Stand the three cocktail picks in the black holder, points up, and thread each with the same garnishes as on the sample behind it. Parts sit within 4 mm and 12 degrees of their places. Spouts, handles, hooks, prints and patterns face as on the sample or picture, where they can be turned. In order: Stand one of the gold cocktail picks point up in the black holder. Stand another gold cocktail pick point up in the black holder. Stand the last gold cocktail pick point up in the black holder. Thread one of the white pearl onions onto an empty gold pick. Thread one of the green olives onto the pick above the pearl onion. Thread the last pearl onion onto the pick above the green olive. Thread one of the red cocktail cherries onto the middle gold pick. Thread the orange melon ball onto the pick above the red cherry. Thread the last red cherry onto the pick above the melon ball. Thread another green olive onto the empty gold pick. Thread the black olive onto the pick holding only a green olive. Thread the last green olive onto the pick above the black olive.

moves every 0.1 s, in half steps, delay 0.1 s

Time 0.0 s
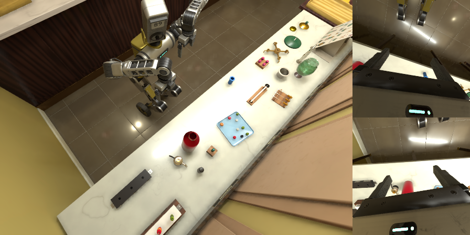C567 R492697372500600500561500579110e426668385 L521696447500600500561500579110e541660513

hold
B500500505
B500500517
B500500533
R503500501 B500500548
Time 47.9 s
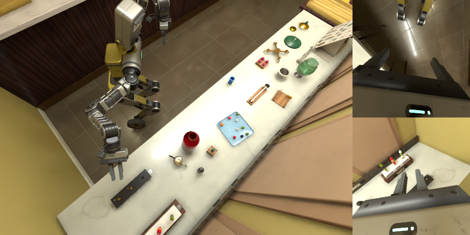C567 R442693258512551415401500486023e395709346 L487696474500600500492500600110e457660537

B502500500
B507500502
B515500504
B524500506
B532500507
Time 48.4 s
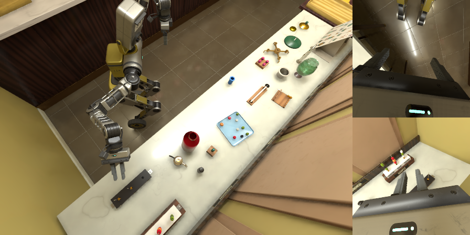C567 R446693259512551415401500486023e399709346 L489696474500600500492500600110e459660537

B539500509
B545501510
B551501512
B556501514
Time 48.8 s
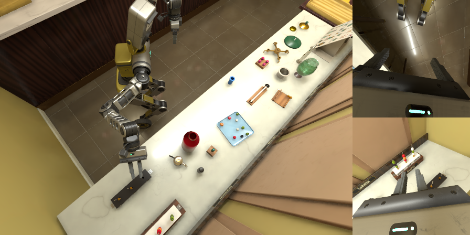C567 R467693261514551415401500483023e417709347 L505696477500600500489500599110e473660540

B561501515
B565501515
B569501516
B571501517
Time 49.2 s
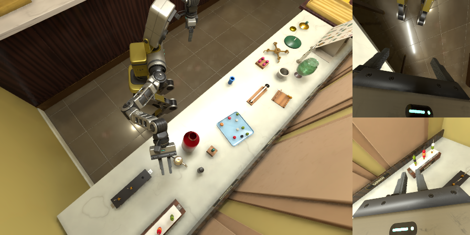C567 R506693266519551416402500479023e457709350 L533696484500600500485500599110e502660546

B573501517
B573501517
B572501517
B571501517
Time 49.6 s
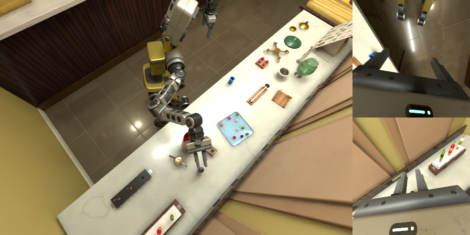C567 R547693274523551417404500474023e493709355 L563696493500600500480500598110e528660553

B569501517
B566501516
B562501515
B557501513
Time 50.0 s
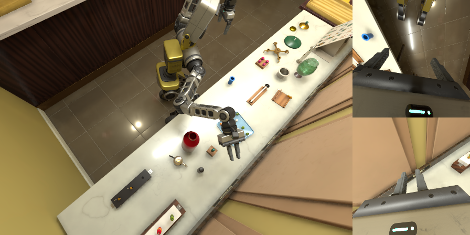C567 R581693282526551418405500470023e519709360 L587696502500600500475500597110e547660559

B551500512
B545500511
B539500509
B532501507
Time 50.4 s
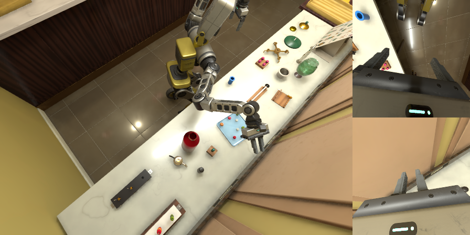C567 R612693291530551419406500466023e550709367 L610696511500600500471500596110e569660567

B524500506
R497500499 B516500504
B509500502
hold
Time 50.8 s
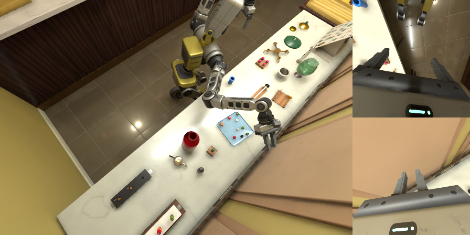C567 R624693295531551420407500464023e559709369 L618696515500600500470500595110e575660570

hold
hold
hold
hold
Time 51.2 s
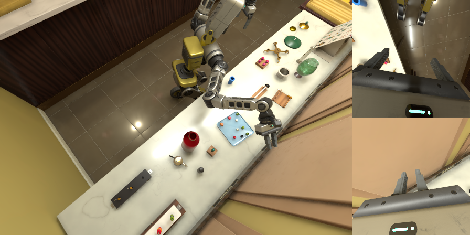C567 R624693295531551420407500464023e559709369 L618696515500600500470500595110e575660570

R508496510
R520494522
R539490545
R556488564500498504500
